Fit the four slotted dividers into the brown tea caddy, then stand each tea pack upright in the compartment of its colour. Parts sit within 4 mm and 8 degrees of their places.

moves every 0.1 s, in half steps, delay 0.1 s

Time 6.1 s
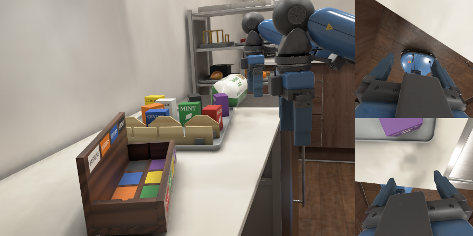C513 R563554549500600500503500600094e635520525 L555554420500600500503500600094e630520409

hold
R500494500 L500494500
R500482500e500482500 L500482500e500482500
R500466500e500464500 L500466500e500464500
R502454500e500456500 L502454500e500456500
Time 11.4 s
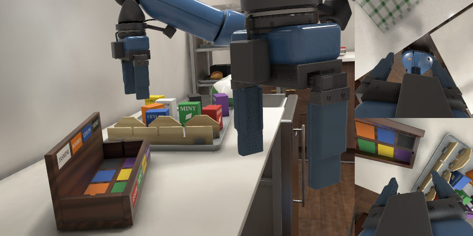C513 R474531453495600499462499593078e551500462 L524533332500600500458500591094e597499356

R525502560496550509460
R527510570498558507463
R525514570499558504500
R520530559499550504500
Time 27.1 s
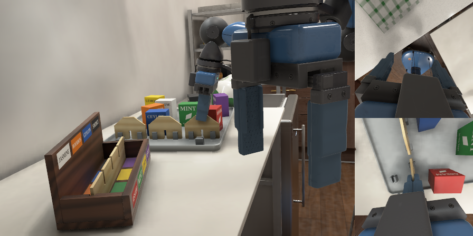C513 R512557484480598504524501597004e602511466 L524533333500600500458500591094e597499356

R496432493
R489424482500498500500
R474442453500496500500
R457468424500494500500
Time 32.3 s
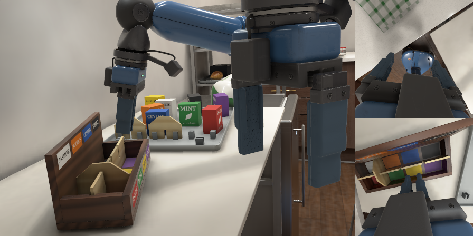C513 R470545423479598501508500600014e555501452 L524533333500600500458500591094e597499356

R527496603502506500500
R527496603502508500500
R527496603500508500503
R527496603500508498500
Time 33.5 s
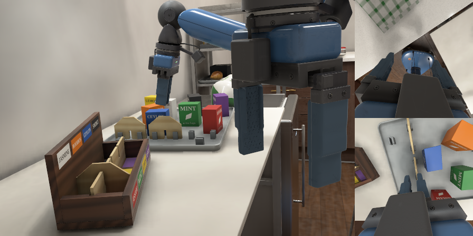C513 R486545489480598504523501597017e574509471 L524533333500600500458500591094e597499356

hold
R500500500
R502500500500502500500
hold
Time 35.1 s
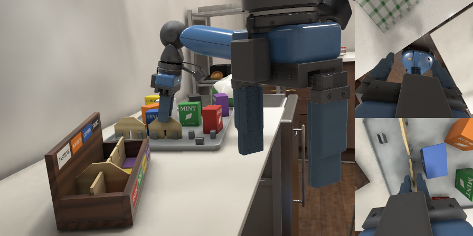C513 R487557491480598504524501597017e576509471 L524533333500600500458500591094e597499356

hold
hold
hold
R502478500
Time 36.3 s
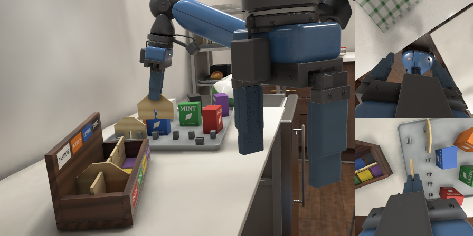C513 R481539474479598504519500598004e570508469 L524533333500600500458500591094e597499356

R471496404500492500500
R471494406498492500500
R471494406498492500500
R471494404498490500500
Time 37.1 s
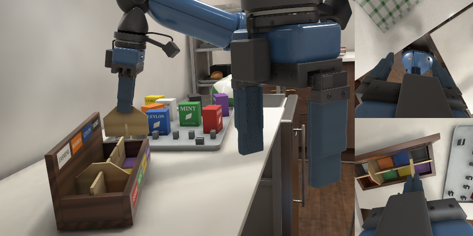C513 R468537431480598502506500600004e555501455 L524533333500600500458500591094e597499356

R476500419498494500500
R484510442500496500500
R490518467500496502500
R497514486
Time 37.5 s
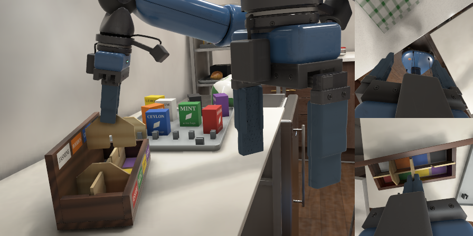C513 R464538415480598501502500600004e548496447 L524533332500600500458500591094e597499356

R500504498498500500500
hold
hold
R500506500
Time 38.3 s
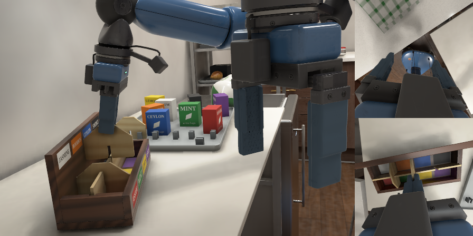C513 R463543414479598501502500600004e547495446 L524533332500600500458500591094e597499356

R502536500
R502536500
R502534500
R502528500
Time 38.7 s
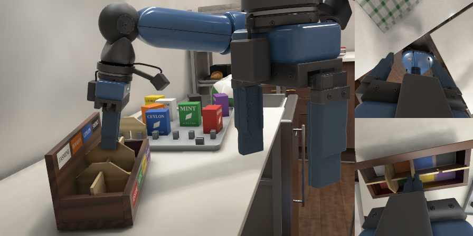C513 R463551414479598501502500600004e548496446 L524533333500600500458500591094e597499356

R502518500500500500510
hold
hold
R500500502
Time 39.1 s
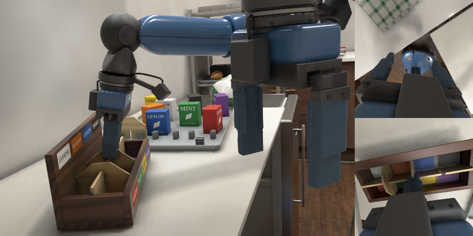C513 R463555414479598501502500600004e548496447 L524533333500600500458500591094e597499356

hold
R500498500
hold
hold
R501480504
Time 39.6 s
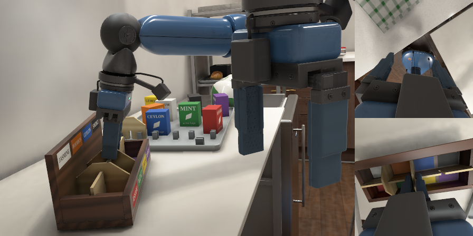C513 R463555414479598501502500600014e548496447 L524533333500600500458500591094e597499356

R499460515500502500500
R499460546500504500500
R500468576500506500500
R500480595500506498500
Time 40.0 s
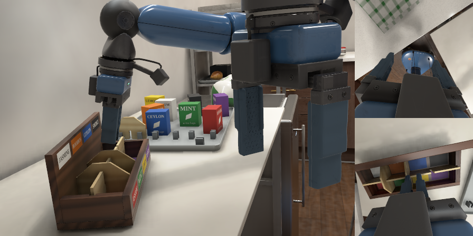C513 R463547421479598501504500600014e549497449 L524533332500600500458500591094e597499356

R498490603500508498500
R499496605500508500500
R498496603500508500500
R498496603502508500500
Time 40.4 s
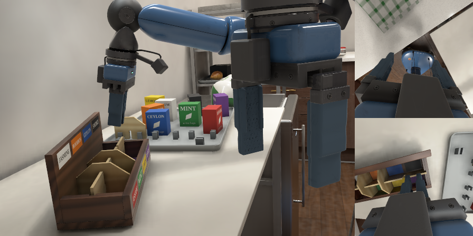C513 R462545444479598501509500600014e552500458 L524533333500600500458500591094e597499356

R498494601502508500503
R498496601500508500500
R498496603500508500500
R498494603500508500500
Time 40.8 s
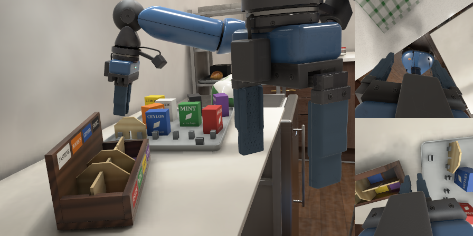C513 R462544467480598503515500599017e552501466 L524533332500600500458500591094e597499356

R496494604500508502500
R497498599502508501500
R499502591502508500500
R499510566
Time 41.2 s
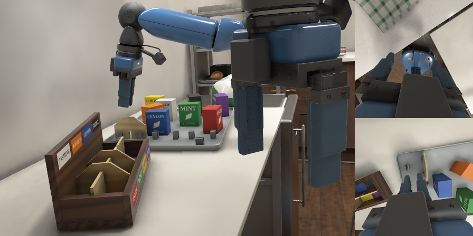C513 R461544489480598504521500598017e551500473 L524533333500600500458500591094e597499356

R499520537500502500500
R499514515
hold
hold
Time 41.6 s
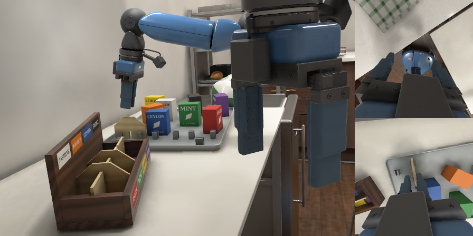C513 R461547497480598504523501597017e550499477 L524533333500600500458500591094e597499356

hold
hold
hold
R500514500500502500500
R500528500
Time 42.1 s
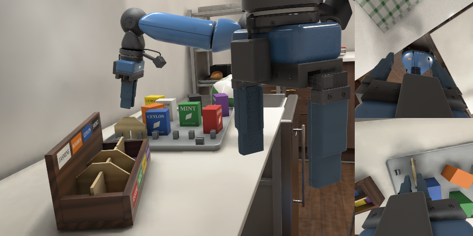C513 R461547497480598504523500597017e550499477 L524533333500600500458500591094e597499356

R502534500
R502534501
R502528501
R502522500500500500483
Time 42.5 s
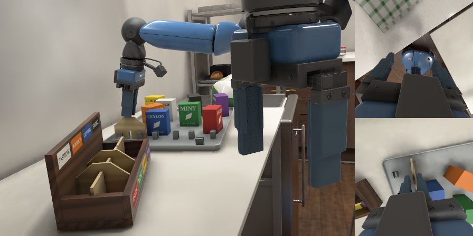C513 R461554497480598505524500597017e551500477 L524533333500600500458500591094e597499356

R500512500
R500504500
hold
hold
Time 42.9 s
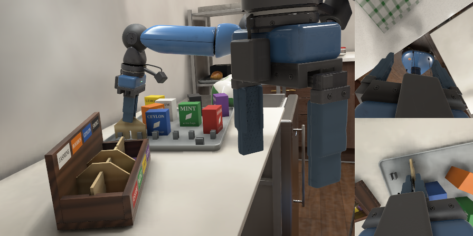C513 R461557497480598505524500597005e551500477 L524533333500600500458500591094e597499356

hold
hold
R500478500
R501452498
R503430489
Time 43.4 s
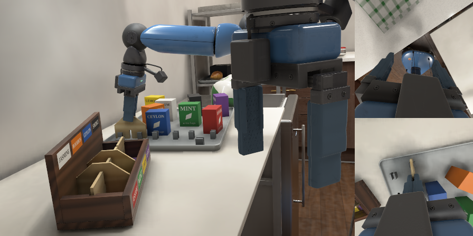C513 R461556497480598505524500597004e551500477 L524533333500600500458500591094e597499356

R508424473500498500500
R515442443500494500500
R522466412500490500500
R523482398500490500500
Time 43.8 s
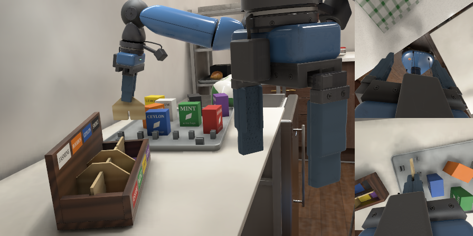C513 R463541490479598504522500598004e552501475 L524533333500600500458500591094e597499356

R519490392500490498500
R515494391500490498500
R511496390500488500500
R503494392498488500500
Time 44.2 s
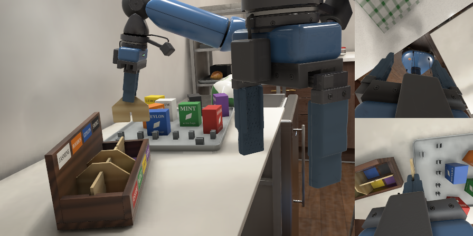C513 R467538466480598503514500599004e556503466 L524533332500600500458500591094e597499356

R497492392498490500500
R491494393500490500500
R485500403500490500500
R481510430498492500500
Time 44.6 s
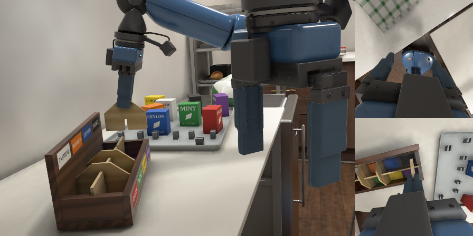C513 R467537445479598502507500600004e554501458 L524533333500600500458500591094e597499356

R484520461498496500500
R492514483
R498504499
hold
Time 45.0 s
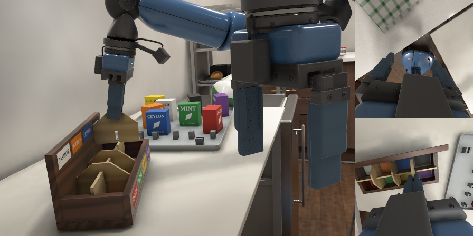C513 R464540432480598501502500600004e551499454 L524533332500600500458500591094e597499356

hold
R500498500
hold
hold
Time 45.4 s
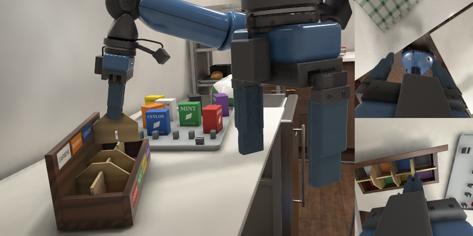C513 R464540432479598500502500600004e551499454 L524533333500600500458500591094e597499356

R500498500
hold
R500498500
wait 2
R498506500
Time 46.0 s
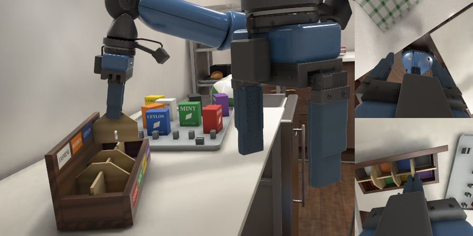C513 R464539432479598500502500600004e551499454 L524533333500600500458500591094e597499356

R496512501502500500500
R496518501
R500526500
R502532500
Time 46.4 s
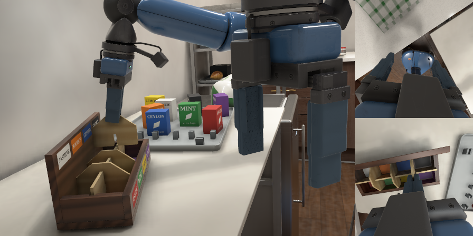C513 R463542432480598501502499600004e550499454 L524533333500600500458500591094e597499356

R502538501
R500538500
R500534500
R500526500
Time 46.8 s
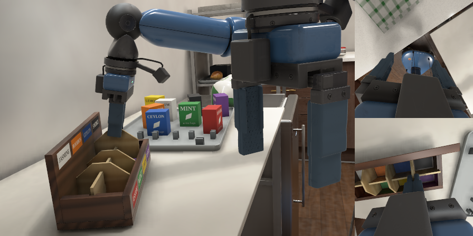C513 R463550432480598501502499600004e551499454 L524533333500600500458500591094e597499356

R502518501500500500510
R500508500
hold
hold
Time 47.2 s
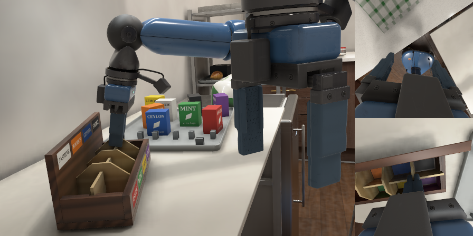C513 R463555432479598501502499600007e551500454 L524533333500600500458500591094e597499356

hold
R502500501
hold
hold
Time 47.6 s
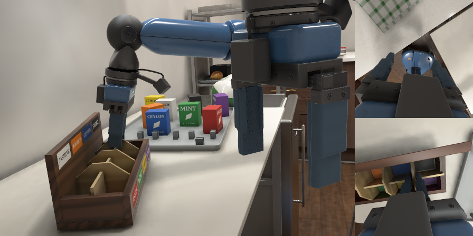C513 R463555432479598501502499600014e552500454 L524533333500600500458500591094e597499356

hold
hold
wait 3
R503480503500498500500
R508462508500494500510
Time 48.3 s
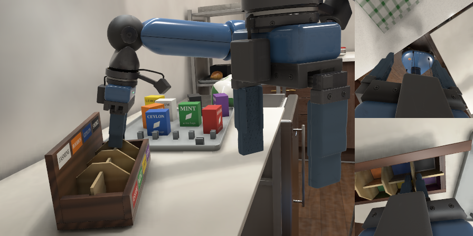C513 R463555432479598501502499600014e552500454 L524533333500600500458500591094e597499356

R525458529501484498500
R546464553502474493522
R560476568502466493500
R564490577502462493509
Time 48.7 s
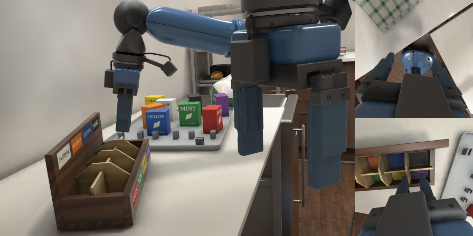C513 R469546438482598500490498600036e556502458 L524533332500600500458500591094e597499356

R566498579502462493500
R566498579502462493506
R566498577504460493500
R566496577504460493504
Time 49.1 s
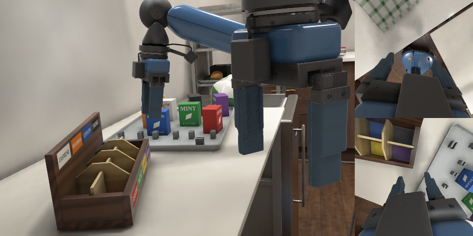C513 R483545455486599496462498592051e568507465 L524533333500600500458500591094e597499356

R566496577504462493500
R566498577505462495500
R566498579505462497500
R566498579507462496500
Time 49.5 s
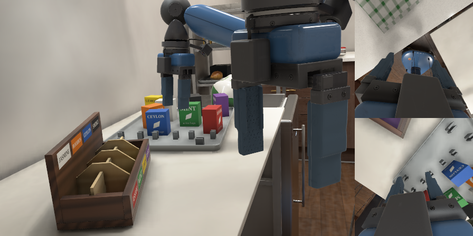C513 R497544472492600496436498577055e578510469 L524533332500600500458500591094e597499356

R564496579507460496500
R564498577507462496500
R561500574507464496500
R555504567507466496500
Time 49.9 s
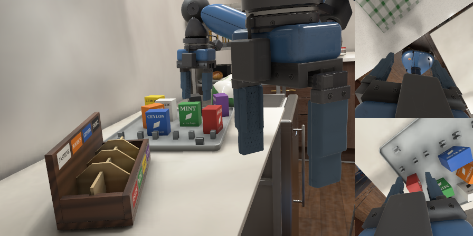C513 R512543490495600498416496554055e587511469 L524533333500600500458500591094e597499356

R540514548504476493500
R522520530500486492500
R510514514
hold
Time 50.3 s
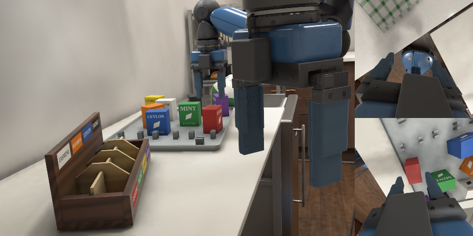C513 R521545500498600500408498538055e591511469 L524533333500600500458500591094e597499356

hold
R500500500
R500502500
R500512500
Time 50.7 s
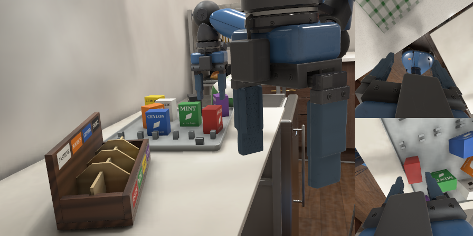C513 R521547501499600500407500537055e591511469 L524533333500600500458500591094e597499356

R500524500500500498500
R500532500
R500530500
R502526500
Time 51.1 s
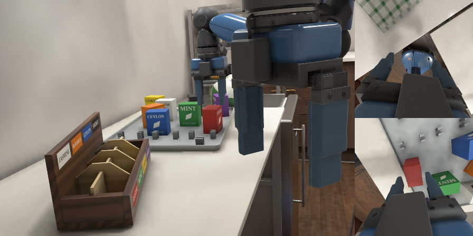C513 R521551501500600500407500537055e591511469 L524533333500600500458500591094e597499356

R502520500502500500484
R500512500
R500504500500500502500
hold
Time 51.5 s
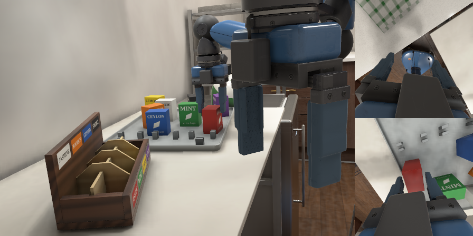C513 R521556501501600500407501537055e592511468 L524533333500600500458500591094e597499356

hold
hold
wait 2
R500478500500500502500
R502456500501500506500
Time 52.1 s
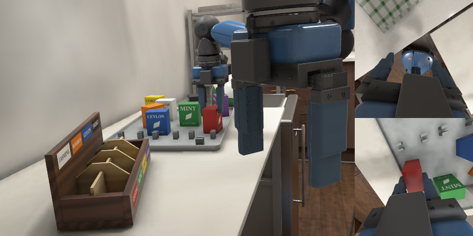C513 R521556501500600500407500537041e593511468 L524533333500600500458500591094e597499356

R505436497505500511500
R506426490508500515500
R496430468505498513500
R483444445503496512500
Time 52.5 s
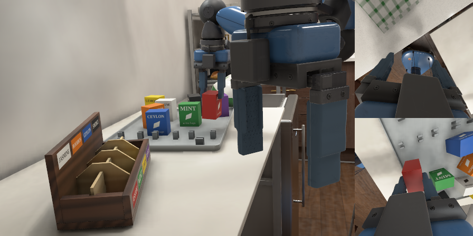C513 R522543500492600504407491537041e595511467 L524533333500600500458500591094e597499356

R470468427500492508500
R461486415497492503500
R456494410496492501500
R456498410495490503500
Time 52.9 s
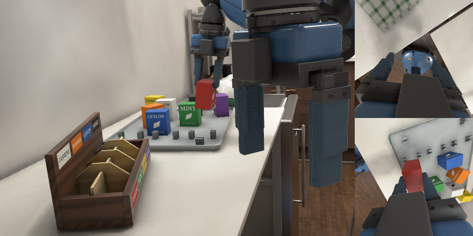C513 R517535487486599504407485533041e595511467 L524533333500600500458500591094e597499356

R458498409494490501500
R457498407496492501500
R455498408496492501500
R455496408496490499500
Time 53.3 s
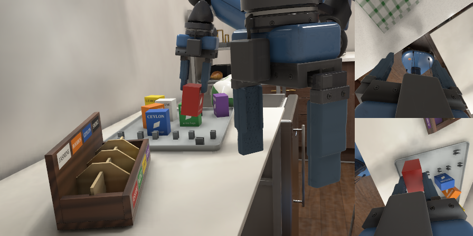C513 R507534464485599501405485526041e587511467 L524533333500600500458500591094e597499356

R453496406497492497500
R453498406497492497500
R453498408497492495500
R451496407499492494500
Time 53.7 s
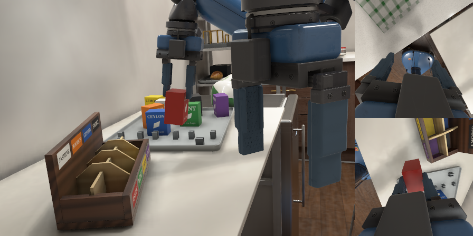C513 R497534444487599498403487520041e575509462 L524533333500600500458500591094e597499356

R451494407500490492500
R453494406502490491500
R450496405504492491500
R450496403504492491500
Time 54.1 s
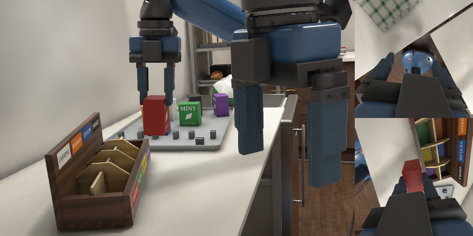C513 R486533423493600498401494513041e559503453 L524533333500600500458500591094e597499356

R452496404502492493500
R455496406501492496500
R458498411501492498500
R462502421500492500500
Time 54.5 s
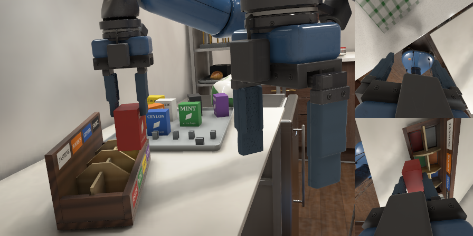C513 R475532401499600501400499507041e544491439 L524533332500600500458500591094e597499356

R472512443498494500500
R484518467
R493514487
hold
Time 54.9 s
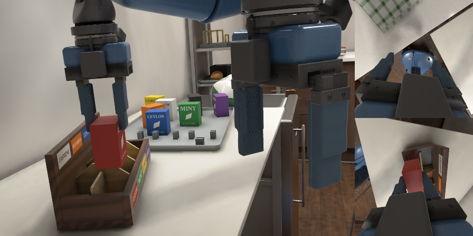C513 R469535387500600501400500503041e537480430 L524533332500600500458500591094e597499356

hold
hold
R500514502
R500528502
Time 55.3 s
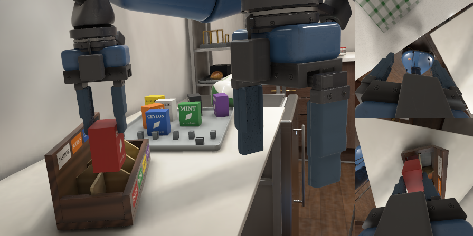C513 R469535387500600500400500503041e536480430 L524533333500600500458500591094e597499356

R500536502
R500538500
R500540500
R500538500
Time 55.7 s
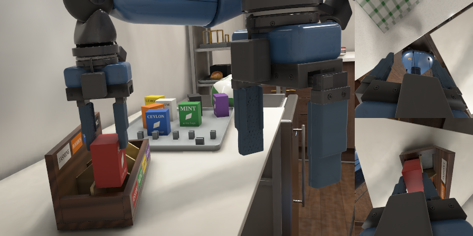C513 R469543388500600501400500503041e536480430 L524533332500600500458500591094e597499356

R500536502
R500532500
R500524500
R500516500500500500509
